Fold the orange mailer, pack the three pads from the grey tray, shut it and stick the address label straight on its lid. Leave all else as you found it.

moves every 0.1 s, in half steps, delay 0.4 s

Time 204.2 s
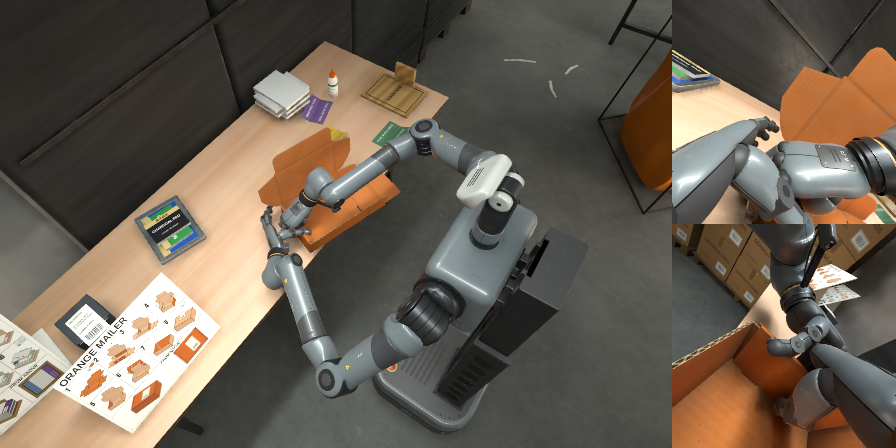C559 R451828438487599509422495437006t516536622i525559624m506559623r486558621e557768482 L450815441558527577580501440096t524535608i531373609m506372610r480373607e487800311

R497500495 Lt478498499
R499500496 Lt476498498
Lt475498498
Lt475498497
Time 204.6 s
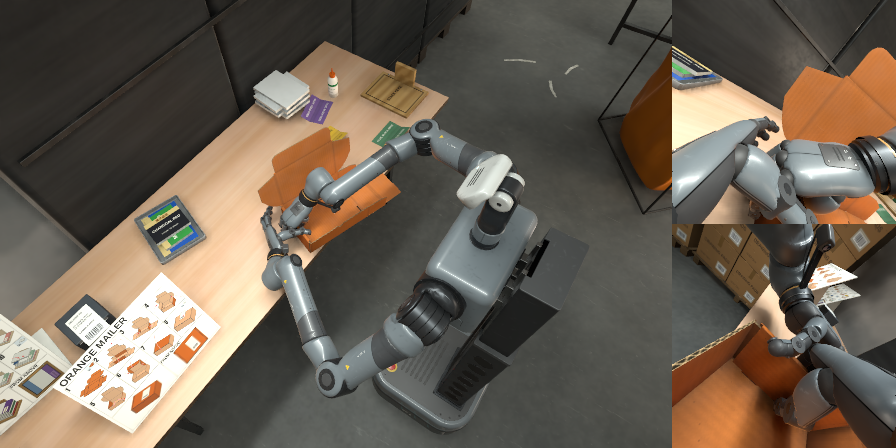C559 R451828438487599508422495438006t516536622i525559624m506559624r486558621e557768482 L450817441558527577580499440096t528534608i531373609m506372610r480373607e487800311

R498500497 Lt475499497
hold
hold
L513514505t476499497
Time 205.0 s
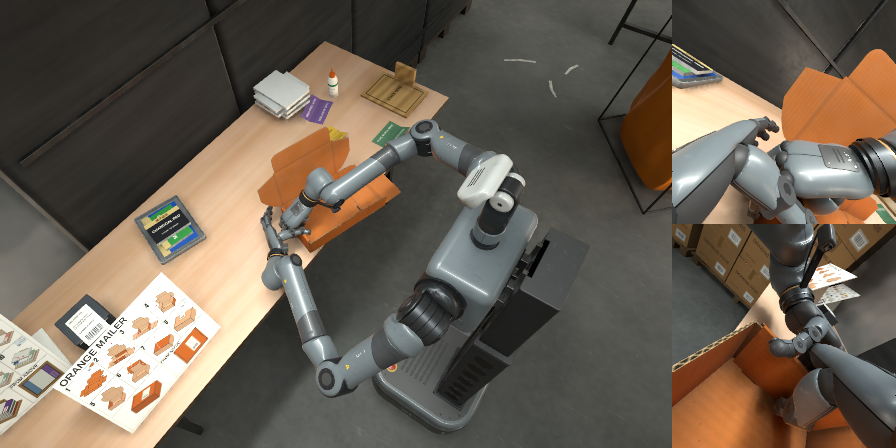C559 R451829438487599508422495438006t516536622i525559624m506559624r486558621e557769482 L450817441558527577580498440096t527534609i531373609m506372610r480373607e487800312

L515498507
Rt505524490m500493497r500495498 L516484509t480500497
L512474506506500508500t483500496
L493474493506496508500t489501496e498490487
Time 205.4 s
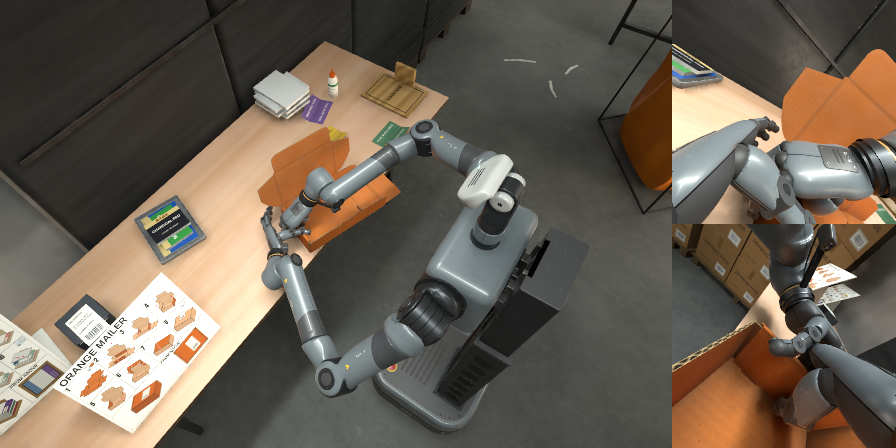C559 R451829438487599508422495438006t516536622i525559624m506559624r486558621e557769482 L450817441558527577580498440096t526534608i531373609m506372610r480373607e487800311

L470474477506494505500
R499506498t504524490i499484494m500493497r500497499 L446476457503490505500t500502498
R499500498 L436478443499488506500t507499502i500504503m500503502r500503502
R502490499 L455470436491486511500t512498505i500503502m500501501r500504504
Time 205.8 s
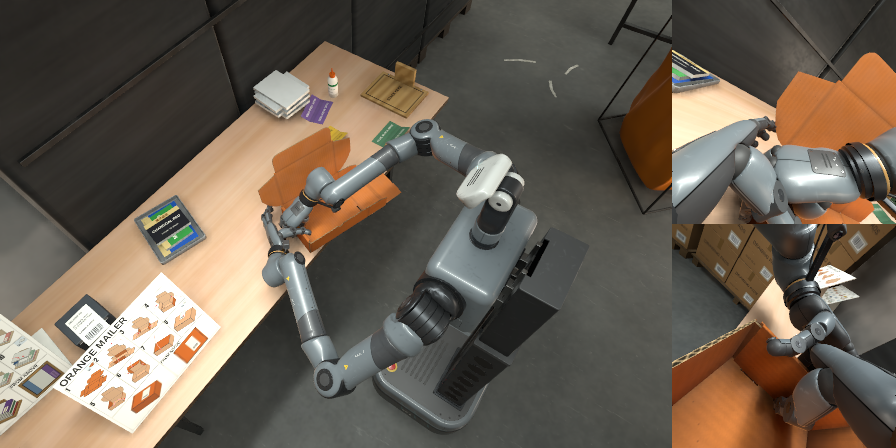C559 R451828438486599507422494437004t517537622i524558624m506557623r487557621e557769483 L451813441558528577580499440096t508533608i532373609m506372610r480373607e486799310

R502484499501498502500 L487462439483486517500t510491508i500507504m500504502r501506505
R508486490501492502500 L511456446478488520500t507499504i500504504m500504504r500503503
R516494477500486500500 L523458452476488522500t504495505i499506505m500507506r501506504
R519498472500484500500 L522460455476488522500t502493504i499506505m500508506r500504503
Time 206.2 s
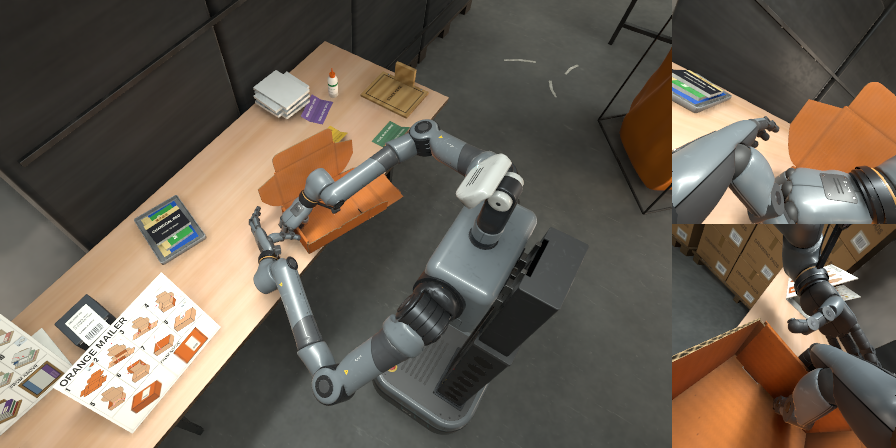C559 R450829437486599509422495437003t517538622i525558624m506557623r487556621e557769482 L441808433551529581584502446096t505532607i531374610m506373611r480373607e485795305

R518500470502482499500 L521462456478488520500t500495503i500503501m500502500r501505503
R518500470502482499500e496488501 L518468466481492518500t500503499i500503502m500502502r500502501
R517500469500482500500 L513478476486494512500t500499500i499505503m500504503r501505503
R517500471499482498500 L506490488492496506500t500495502i500504503m500504503
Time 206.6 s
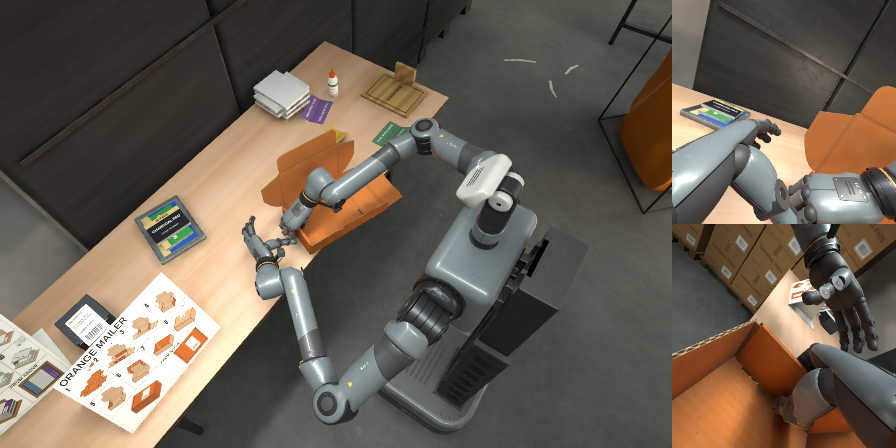C559 R452826435485599508426495433003t518538622i525558624m506557623r487555620e557767483 L440800421537548579589507455096t516528614i531379615m506377615r481379612e488786292

R518500470499482498500 L502498496i500504502m500506503r500504503
R516498474500484500500 Lt500494503i500506503m500504502
R514498478500486500500 Lt500502498i500501501m500502501
R508498487 Lt500501499
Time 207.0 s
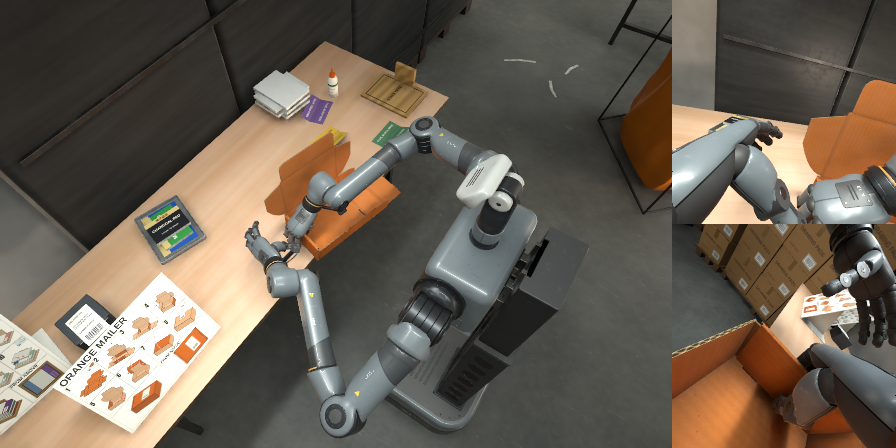C559 R456826428484598507436495424003t518538622i525558624m506557623r487555620e557766483 L443794413524563574591513460096t517525617i530385618m506382619r481384615e491784286

R504500495t503524490i499483493r500499500
Lt500499501
hold
R500500500t502518493i499487495m500495498
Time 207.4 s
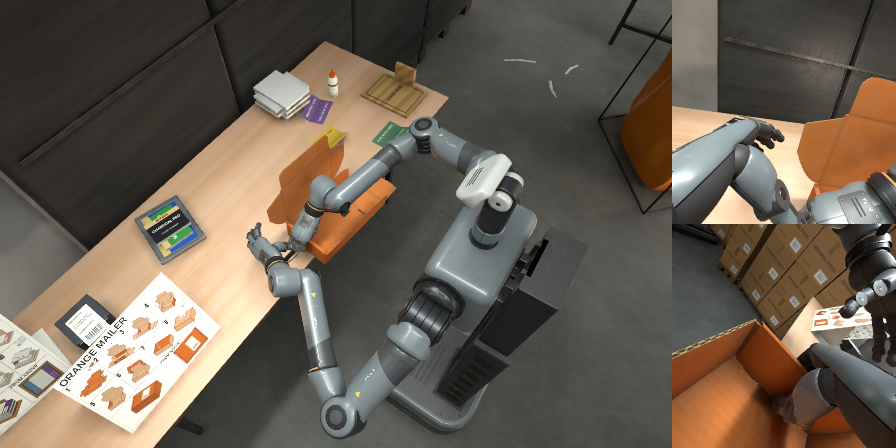C559 R459826422484599505445495416003t518538622i525558624m506557623r487555620e556766483 L443793412523565573591513461096t517518619i529390621m506388622r481387618e491783286

Rt501506498i500496498m500498499r500499500
Rt500499500i500501500m500501500r500501500
Rt500499500i500501500m500501500
Rt500499500i500502500m500502500r500502500
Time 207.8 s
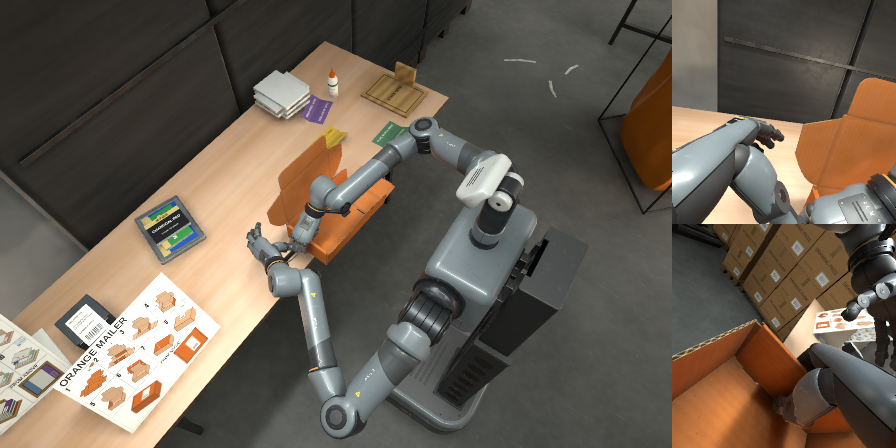C559 R460826422484599505446495416003t517538623i525558624m506557623r487556621e556766483 L443793412523564573591513461096t517519618i530389621m506387621r481388618e491783286

Rt500498500i500502500m500502500r500503500
Rt500494500i501505500m500506500r499508500
Rt500487500i501511500m500512500r499514500
Rt500487500i501511500m500512500r499511500
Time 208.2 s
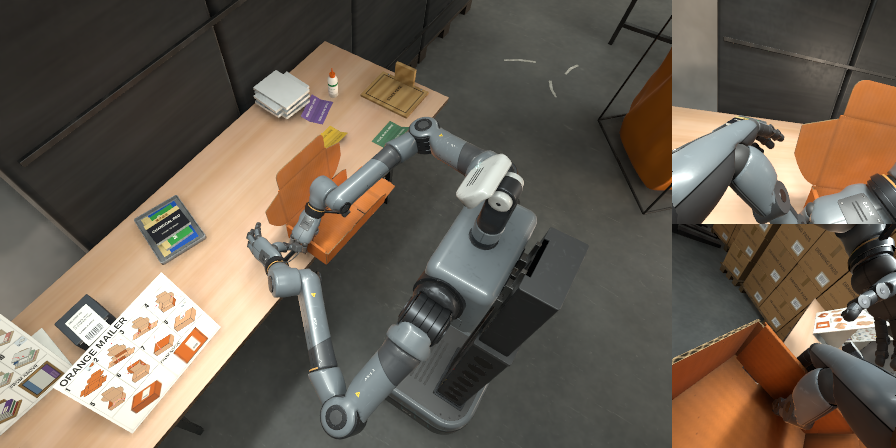C559 R460826422484599505446495416007t517535623i525560625m506558624r487556621e556766482 L443793412523564573591513461096t517519619i530389621m506387621r481388618e491783286

Ri501508500m500509501r499510500
hold
hold
hold
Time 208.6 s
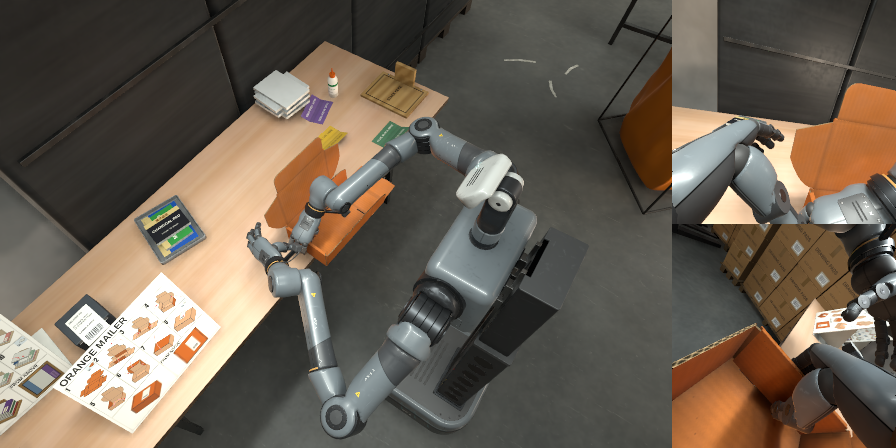C559 R460826422484599505446495416019t517529623i525565625m506565624r486564621e556766483 L443793412523564573591513461096t517519619i530389621m506387621r481388618e491783286

Rt500499501
R500496500
R500482500
R502460499
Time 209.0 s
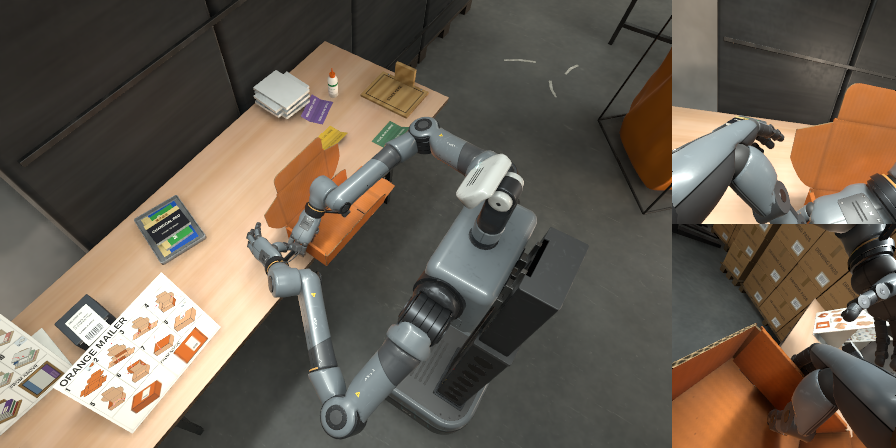C559 R460826422484599505446495416037t517520623i526573625m506573625r485574621e556766483 L443793412523564573591513461096t517519619i530389621m506387621r481388618e491783286

R503436498
R504416499 L502498499500502500500t500499500m500501501r500501500
R510410508494502499500 L504498499496512508500
R520414522491508497500t500499500i500501500m500502500r500501500e529462524 L509498499491524516500i500501500m500499500r500501501
R539444546484516494500e557476536 L510500498488528518500m500501500
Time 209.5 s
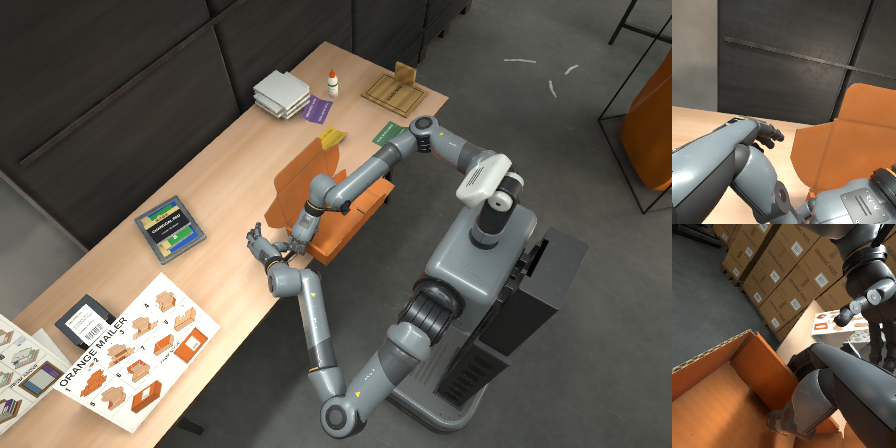C559 R460824422484599505446495416037t517519624i526573625m506573625r485574621e557764483 L443794412523564573591513461096t517519619i530389621m506387621r481388618e491783286

R556474566477520494500i500502500r500501500e584492544 L510498498488528518500t500499501r500501501
R564494575473524492500t500499500r500501500 L512498499488528518500t500497501i500502501
R565496576473524492500t500498500i500502500m500501500r500502500 L512498499488528518500t500499501i500501501m500501501
R564500575473524492500 L512498496488530518500t500497501
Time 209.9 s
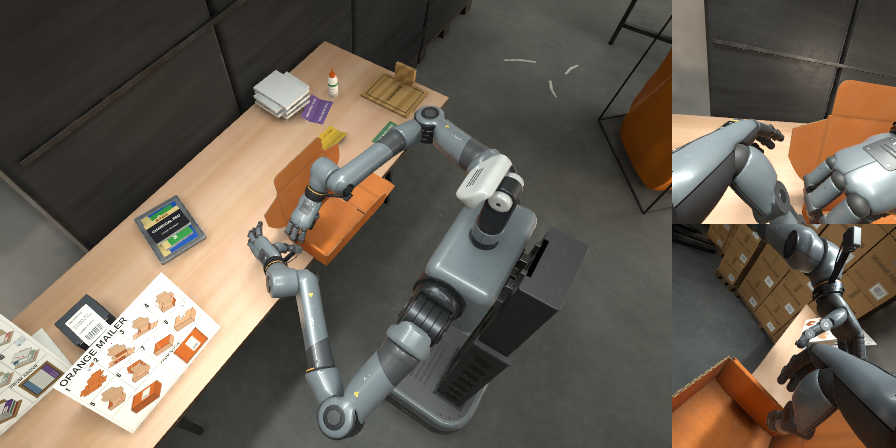C559 R462804423485599502444493418038t517519624i526574625m506574625r485574621e560757487 L444794412525568569586516452096t517518619i530389621m506388622r482388618e489778284

R561498574473524492500t500498500i500502500m500502500r500502500 L511498495488528518500t500493502i500503501m500502501r500505502
R563498576473524492500i500501500 L510500498488528518500t500499500i500501500m500501500r500501500
R564498575473524492500t500498500i500502500m500502500e590486503 L513500498488530518500t500502499r500501500
R564500575474524491500i500501500r500501500e587480498 L514500500488530518500t500501500i500502501m500501500
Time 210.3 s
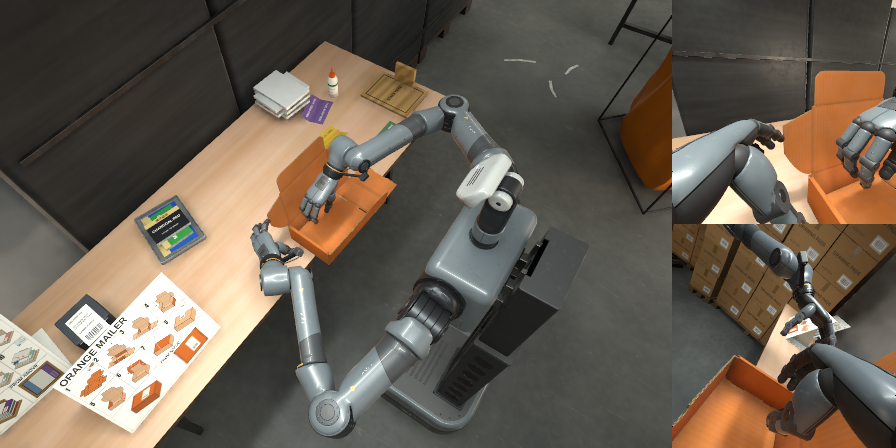C559 R475800438488598486430481431041t517518624i526576625m506575625r485576621e580756495 L447794411529577556571522433096t517516620i529390621m506389622r482389619e485765284

R564498575474524491500t500498500i500502500m500502500r500502500e580478493 L513500498488528518500t500495502i500504502m500502501
R564498575473524492500i500501500m500501500 L512500496487528516500t500488503i500507503m500503501
R564498575473524492500t500498500i500502500m500501500r500502500 L512500496487530519500i500506502m500503501r500500501
R563500573473524492500i500501500m500501500 L513500498487530519500t500495501
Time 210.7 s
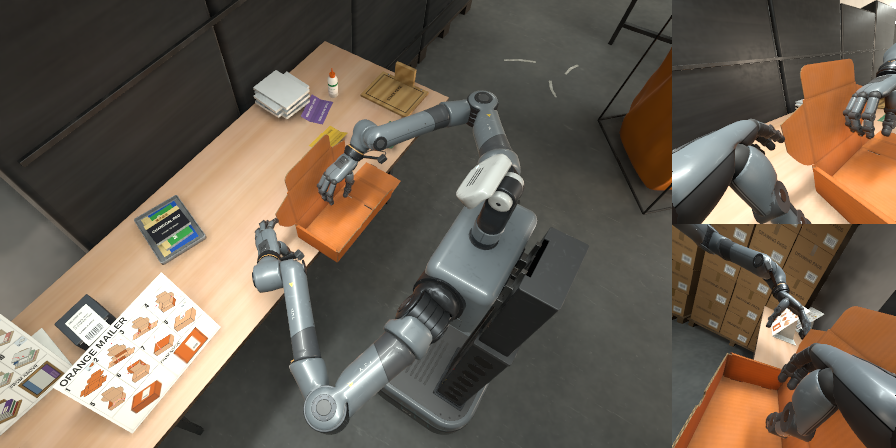C559 R489799453489594468418473449044t517516624i526577625m506577625r485577621e601755498 L449794410529585543551524418096t517514621i529391622m506390623r482391620e483761286

R559500571473524492500i500502500m500502500r500501500 L514500500488528518500t500498501i500502501m500503501r500504501
R546504563473524492500i500501500r500501500 L514500500488528518500t500502501i500499500m500501501r500503500
R534508552473524492500t500498500i500502500m500502500r500502500 L515502497488528518500t500503500i500500501m500503500r500505500
R523514543473524492500i500501500 L513502498487528516500t500509498i501495498m500497500r500499500
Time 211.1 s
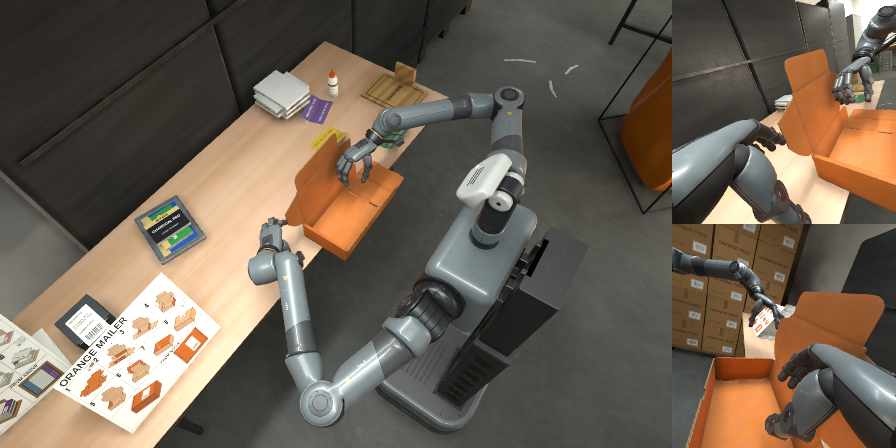C559 R503799469486587452409469471048t517515624i526579625m506579625r485579621e618750495 L452795408525592529529522407093t517505623i529397624m506393624r482391620e480762289

R515518536473524492500i500502500r500502500e514514495 L514502500487530516500t500505499i500498499m500501500r500501501
R508520529473522492500i500501500m500501500e512530496 L518502505490530517500t500506498i501495498m500497500r500498500
R503522525474522494500t500498500i500502500m500502500r500502500e510532498 L521504512490530517500i501494498r500499500
R498524521475524493500i500501500r500501500e510528498 L527508525490532514500i501492497
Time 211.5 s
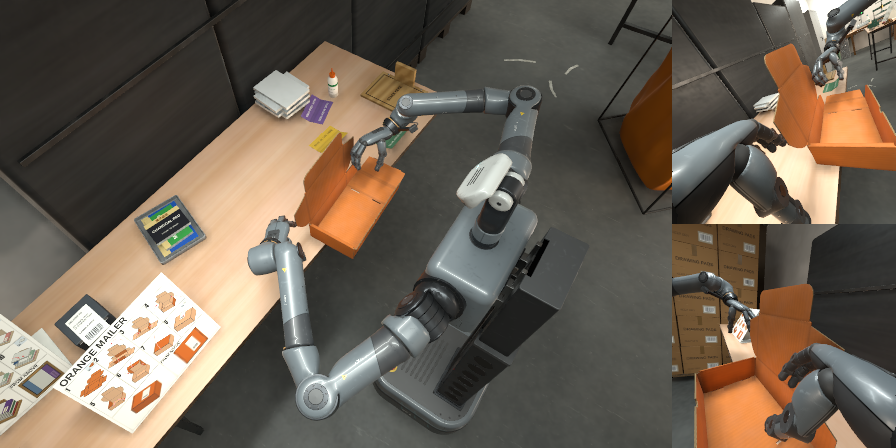C559 R513799482480576439405471494051t517513624i527580625m506581625r484581621e627747492 L455795408516597516505516401093t517506624i529398625m506395625r482395620e478762293

R494526516474526491500i500502500r500501500e511530495 L530514540494532512500
R490526514473524492500i500501500m500501500r500501500e507536495 L535520561496530508500i500499499
R489526512474524494500t500498500i500502500m500502500r500502500e502534496 L540522579498530504500
R488526514474524494500i500501500e504532495 L544526588500530500500
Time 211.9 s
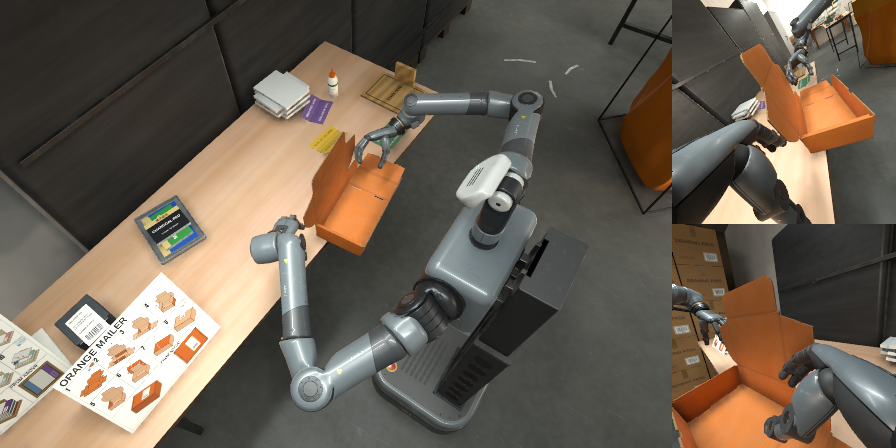C559 R515803488472564428404477516054t517512624i527582625m506582625r484583621e630752491 L458796408506600506481507402096t517512622i529397625m506393624r482394621e474763298

R489526512474526494500t500498500i500502500m500502500r500502500e507532493 L543528587502528499500
R489528512474526494500i500501500e509532492 L535542568500522500500
R488526511474524494500t500498500i500501500m500501500r500502500e503530493 L525556546501516502500
R482530513475522493500i500501500r500501500e497532495 L512568521
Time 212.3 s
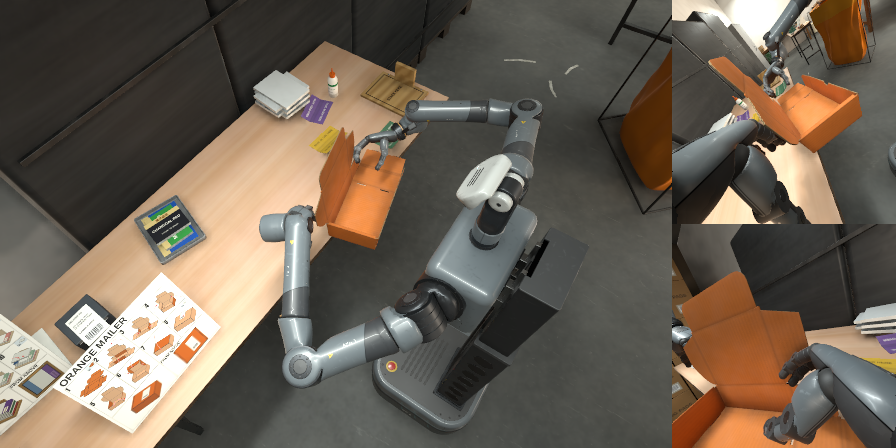C559 R513808491462551423408488537057t517510624i527584625m506584625r484584621e631759490 L465800420501600501458501409096t517513621i529396624m506393624r482393621e469768313

R473534514478520493500m500501500e488540496 L503576505
R469528512488512496500e482540498 L499576498
R472520509e480534499 L499572498500500500500
R485510506e487520499 L499560498
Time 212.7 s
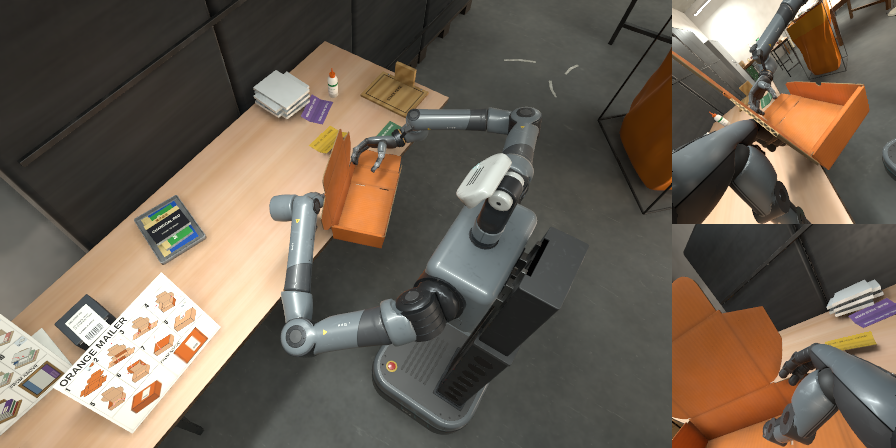C559 R510813495449537422416501555060t517508624i527585625m506585625r484586621e632766489 L473809435501600500443501418096t517513621i529397625m506393624r482393621e467774329

L502546499
L502534499
R500500497 L500526497
R499500498 L499518498
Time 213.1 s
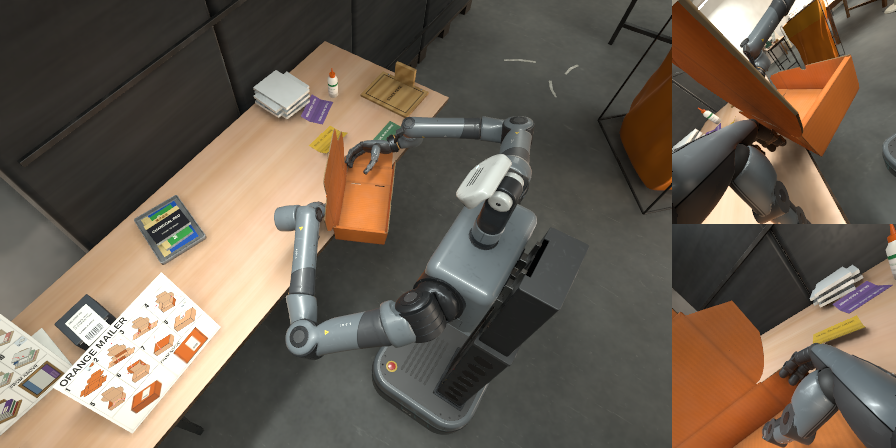C559 R504819497443531423422510562062t517507624i527586625m506586625r484586621e629774488 L473825436501600501442502418096t517513621i529397625m506393624r482393621e470781330

L499518498
hold
Lt501499501i501495498m500500501
Li501494498
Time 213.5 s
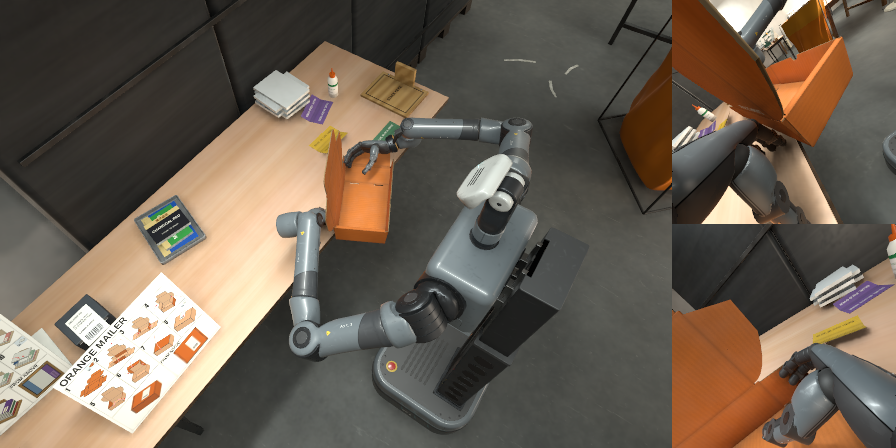C559 R503819497443531424422510562062t517507624i527586625m506586625r484586621e628775488 L474831436501600502442503418096t517514621i529397625m506392624r482393621e471783330

Lt501498501i501493498
R498502504 Li500496499
R496502505 Li500499500m500499502
Li500501501
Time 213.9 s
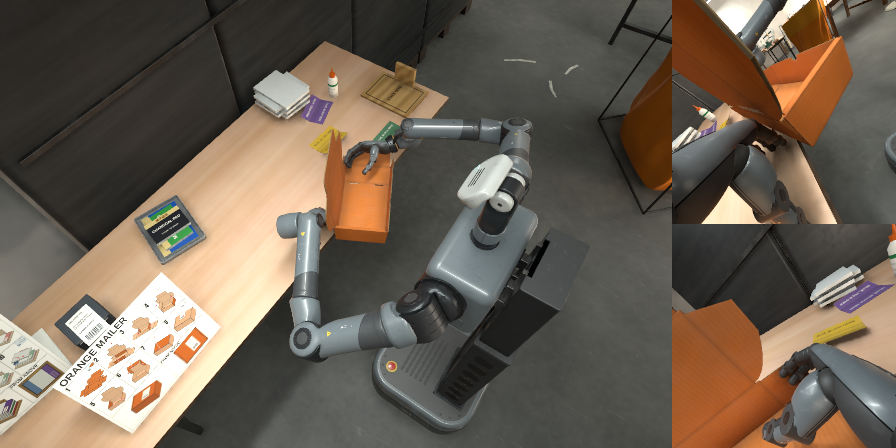C559 R503819497443531424422510562062t517507624i527586625m506586625r484586621e628775488 L474831436501600503442503418096t517514621i529397625m506393624r482393621e471784329

hold
hold
hold
R498510501502502499500 Lm500499500
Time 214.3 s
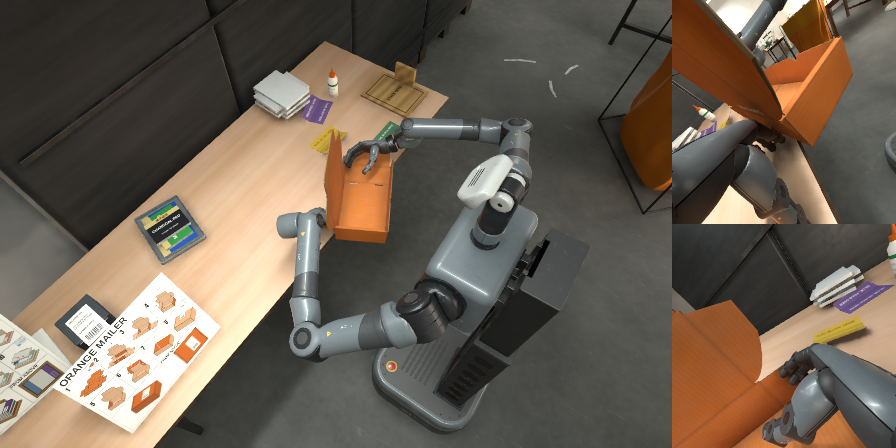C559 R503819498443531424422510562062t517507624i527586625m506586625r484586621e628775488 L474831436501600503442503418096t517514622i529392623m506393624r482393621e471784329

R498518501505500497500
R500522500505500494500 L499518498t501498501
R498520501504500495500
R498512501503500498500
R500508500
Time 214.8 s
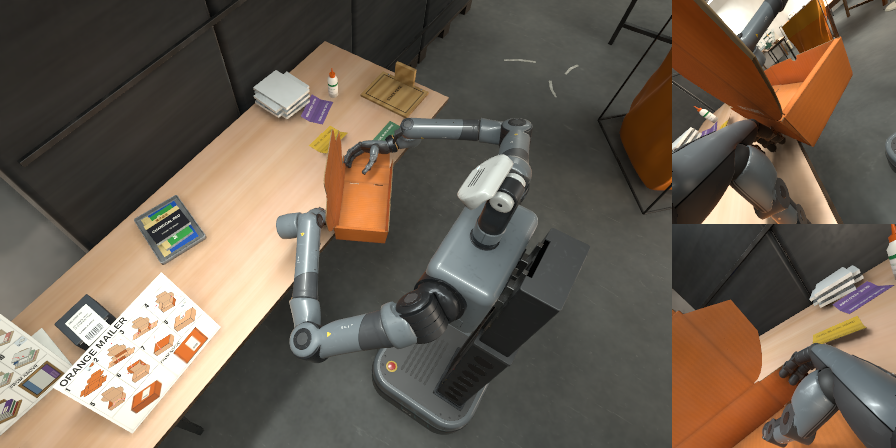C559 R503819498443531424422510562062t517507624i527586625m506586625r484586621e628775488 L474831436501600504442504418096t517514622i529394623m506393625r482393621e471784329

hold
Rr500501500
L496516498t500497501i500501500m500502500r500502500
L488502494t500495502m500501500
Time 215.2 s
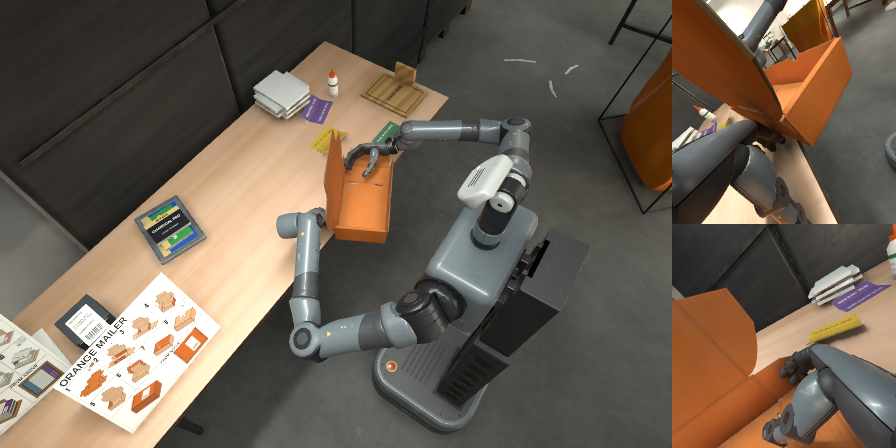C559 R503823497444536425423509563062t517507624i527586625m506586625r484585621e627775488 L474831436501600503442503418096t517513622i529394623m506393624r482393621e471784329

L477484484t500488503i500503501m500503501r500504500
L470464465501500502500t500479504i500509503m500507501r500503500
L472450442505500504500t500478503i499511503m500507501r500503500
Rr500504501 L482456418508500504500t500475502i499514504m500510501r500504500
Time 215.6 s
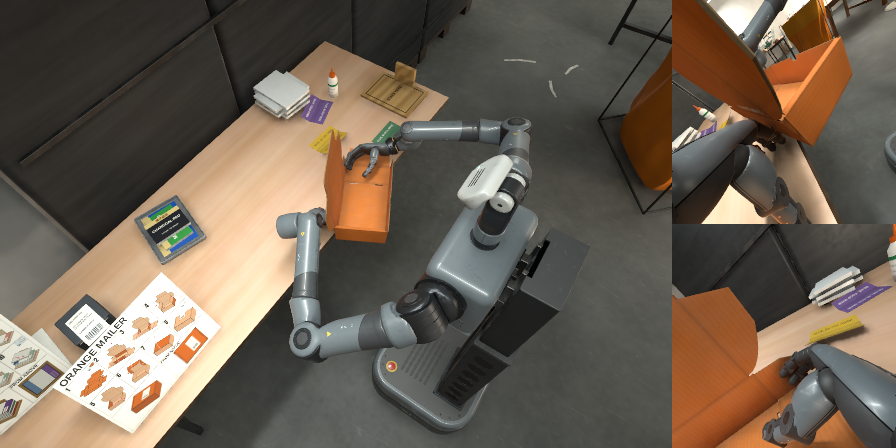C559 R503823497444536426422508563062t517507624i527586625m506586625r484586621e628775488 L473831436501600503442503418096t517512622i529394623m506392624r482394621e471784329

L493468402509500506500t500511497i500502499m500501499r500505500
L498474396509502506500t500513497i500504498m500505499r501510500
Rr500504500 L502474398509502506500t500509497i500502498m500508499r501513500e533444394
L521472415503504500500t500497498i499507499m500512500r501513500
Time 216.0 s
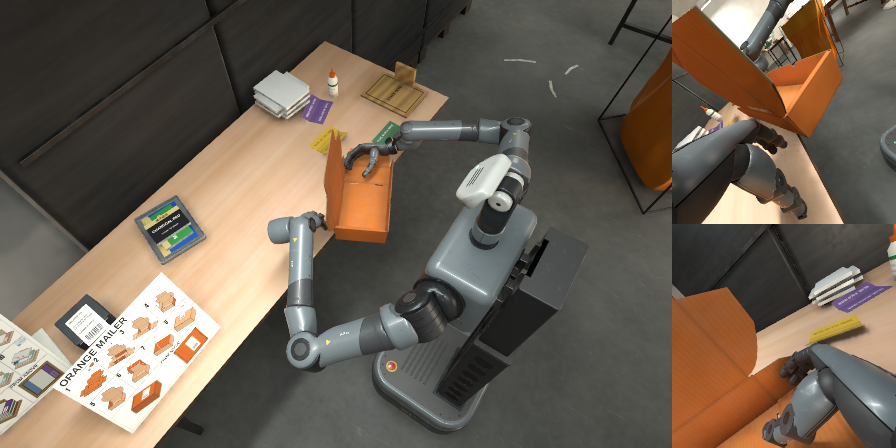C559 R503823498444536425422509563062t517507624i527586625m506586625r484585621e628775488 L468824426499600504442503418071t517490627i528404626m506400625r482398621e470780322

L549468437497506495500t500492499i499511500m500512500r501512500
Rr500504500 L575468475489508491500i500505500m500507500r500503500
L592472506483508485500t500492500i500503500m500502500r500503500
Rr500504500 L595474529481506484500t500499500i500501500m500502500r500502500
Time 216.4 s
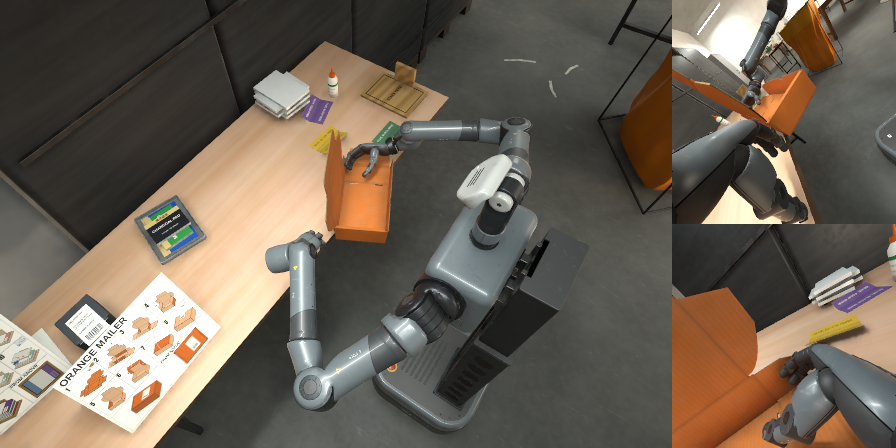C559 R503823497444536426423509563062t517507624i527586625m506586625r484585621e628774488 L468818405494599512441506419071t517496624i528410625m506408625r484410621e476771298

L590476542484500487500t500496500i500504500m500505500r500504500
L573484563493488497500t500492499i500505499m500504499
L554492582500476507500t500499500i500502500m500502500
L541496591505470511500t500495500i500504500m500502500
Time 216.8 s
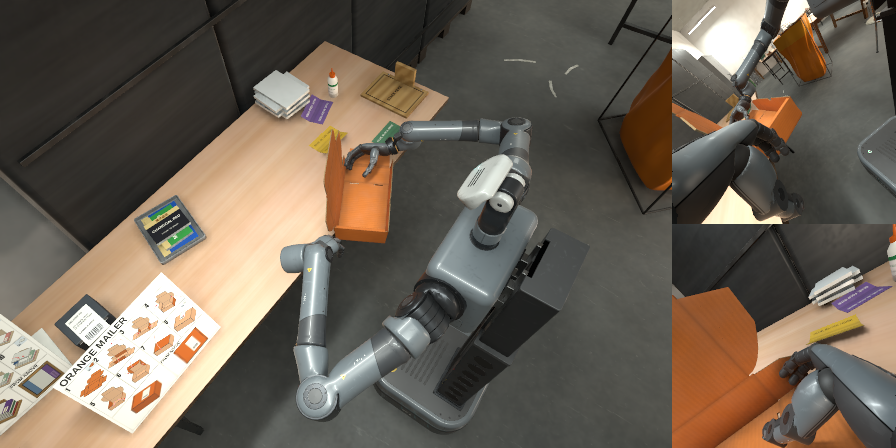C559 R503823497444536426423509563062t517507624i527586625m506586625r484586621e628774488 L485811400502600503438504422054t517488624i527417625m506416625r484418621e478765292

Rr500505500 L534498591508468514500t500502500i500500501m500501500
L527506581509468516500t500501500m500501500
L517514566508468519500i500499500
L500526539508468521500
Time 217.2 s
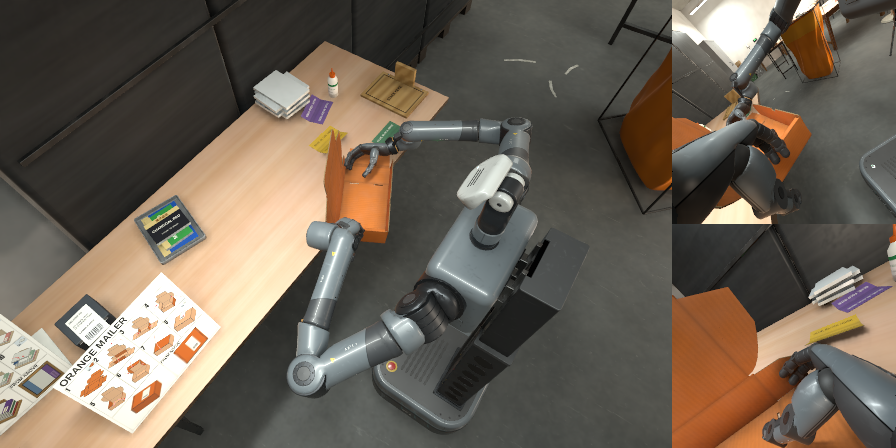C559 R503823497444536426423509563062t517507624i527586625m506586625r484586621e628774488 L500808414501600498447499415046t517484623i526421625m506420624r485421621e472770306

L486536515508470521500
L481538501507474520500
Rr499506500 L483534500504478517500
L488520501502488510500
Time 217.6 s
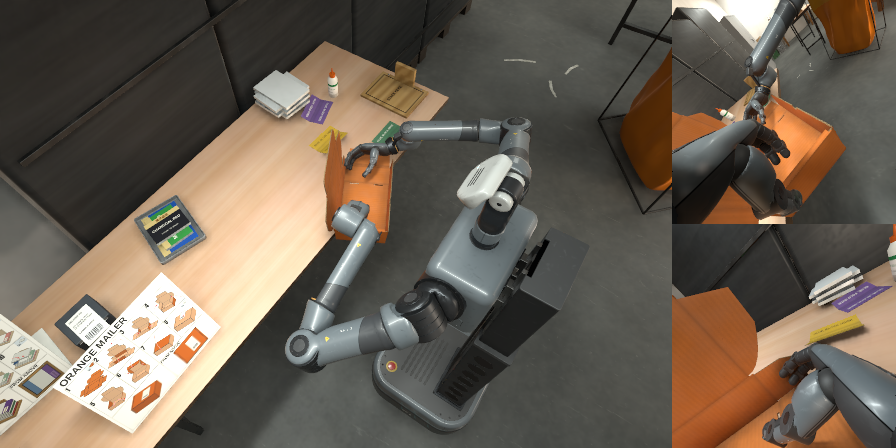C559 R503823497444536426422509563062t517507624i527586625m506586625r484586621e628774488 L504809428491600502466499406046t517484623i526422625m506421624r485421621e470778322

hold
hold
L498502501
L498504501t500497500i500503500m500502500r500503500
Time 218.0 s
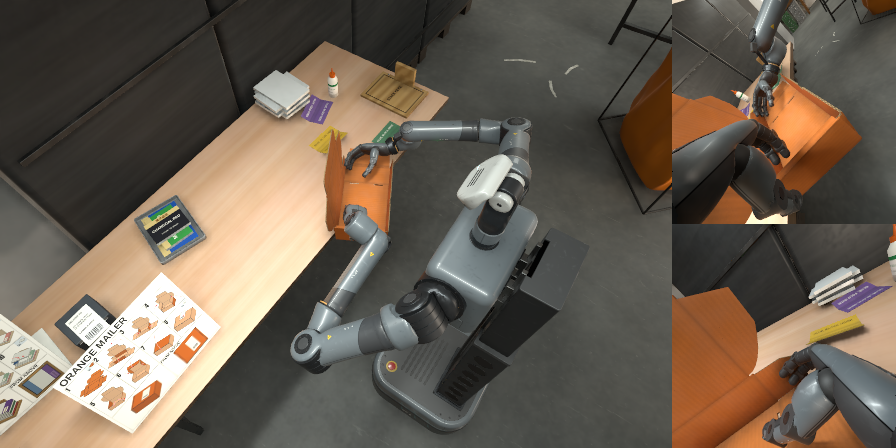C559 R503823497444536426423509563062t517507624i527586625m506586625r484586621e628774488 L501816430476597503486500401046t517484623i526422625m506421624r485421621e472784324

L498510501i500502500m500501500r500504500
L497518502t500492500i500505500m500502500r501506500
L498520504t500497500i500505500m500504500r500503500
Rr499506501 L500522503t500496500i499506500m500507500r500505500
L498520501t500497500i499506500m500507500r500505500
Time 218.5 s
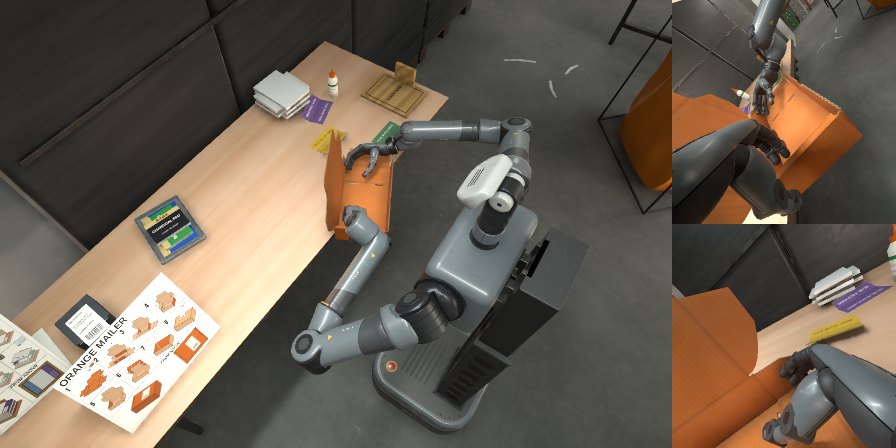C559 R503823497444536426422509563062t517507624i527586625m506586625r484586621e628774488 L500817430474597503488500401044t517483623i526423625m506422624r485422621e473785324

L498518501t500494500i499506500m500506500r501507500
R498508501 L498516501t500491500i499506500m500505500
Rr499507500 L500514503t500495500i499506500m500507500r501506500
L500510503t500492500i499506499m500505500r500505500
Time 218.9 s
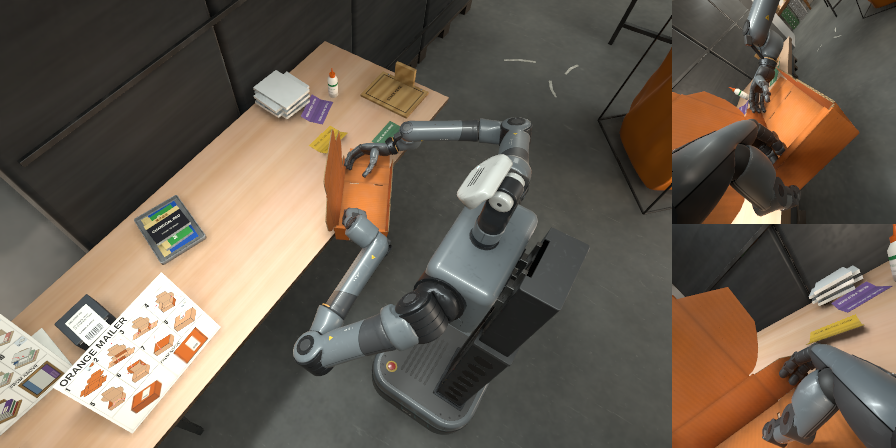C559 R503823497444536426423509563062t517507624i527586625m506586625r484586621e628774488 L500821430474597503488500401034t517478623i526429625m506427624r485428621e474787323

L498508501t500497500i499507499m500505500r500505500
L498506501t500497500i499506500m500505500r500505500
Rr499507499 L498506501t500496500m500505500r500505500
Li500499500m500505500r500505500
